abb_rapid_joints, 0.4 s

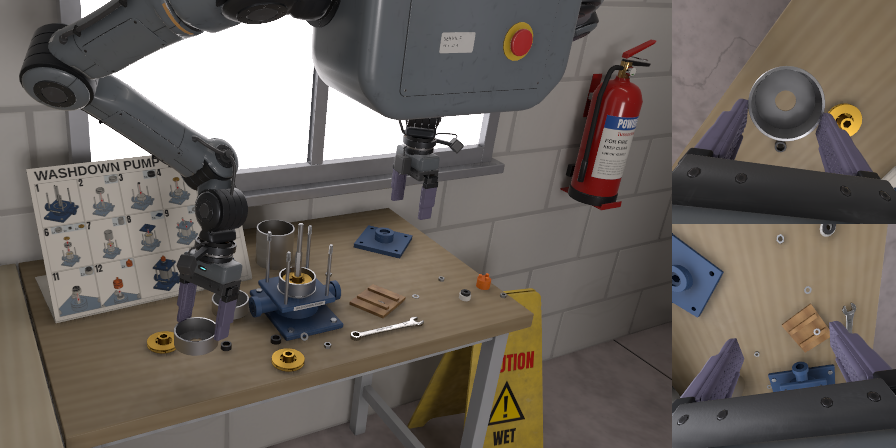R joints 70 53 -107 109 -62 -22 53, 362 -272 986, 0 -1 -100, -100 0 0, 94. L joints 58 37 -119 105 -61 -35 98, 233 239 882, -10 18 -98, 87 48 0, 75. Torso joints 647. Base. Camera -747 577 1570, 78 -47 -42, -48 -87 9
T_ROB_R: MoveAbsJ [70.2,53.0,-107.4,109.3,-62.0,-21.9,52.6], vmax, fine, tool0;
T_ROB_R: g_MoveTo 94.0;
T_ROB_L: MoveAbsJ [58.1,37.0,-119.0,104.8,-60.9,-35.3,97.7], vmax, fine, tool0;
T_ROB_L: g_MoveTo 74.9;
Set_torso [646.5];
Set_base [0.0,0.0,0.0];

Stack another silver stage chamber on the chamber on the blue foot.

T_ROB_R: MoveAbsJ [70.3,53.1,-107.3,109.4,-62.1,-21.9,52.6], vmax, fine, tool0;
T_ROB_L: MoveAbsJ [62.8,29.7,-117.2,108.8,-71.9,-34.0,98.0], vmax, fine, tool0;
T_ROB_L: g_MoveTo 71.0;
